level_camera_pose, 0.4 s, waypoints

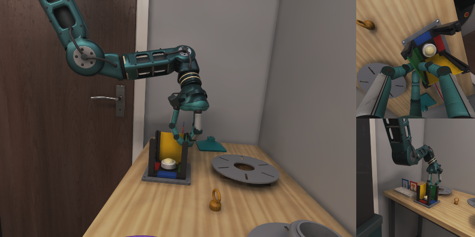R 40 170 557, -1 100 0, -45 0 89, 10, tips 0 -12 152, 14 8 152, -10 6 152. Base. Camera 275, 1 19 98, 100 -7 0
R510543389499600500455500589010t500500500i500500500m500500500 B500500500

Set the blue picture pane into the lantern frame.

R510535390499600500455500589021t500493500i503502500m494504501
